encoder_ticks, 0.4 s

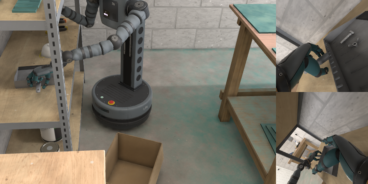R joints -15 24 35 135 78 -49 62, 407 -219 818, 49 87 0, 87 -49 -6, 96, tips 15 -12 123, 21 106 124, 4 106 125, -13 107 122, -28 104 102. L joints 69 11 -66 40 72 -30 -22, 685 26 632, 34 -10 -93, -72 61 -33, 46, tips 15 -16 124, 24 -78 125, 6 -77 125, -10 -40 66, -21 -39 60. Torso joints 459. Camera 1414 1245 1601, -63 -49 -59, -64 77 4
1876,2320,2441,3589,2934,1487,2756,96,15,-12,123,21,106,124,4,106,125,-13,107,122,-28,104,102,2830,2171,1297,2508,2866,1710,1802,46,15,-16,124,24,-78,125,6,-77,125,-10,-40,66,-21,-39,60,459

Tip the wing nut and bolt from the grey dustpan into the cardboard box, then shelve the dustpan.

1876,2320,2441,3589,2935,1487,2756,96,15,-12,123,21,106,124,4,106,125,-13,107,122,-28,104,102,2829,2163,1299,2494,2872,1715,1789,41,15,-21,124,24,-73,125,6,-73,125,-10,-40,66,-21,-39,60,459
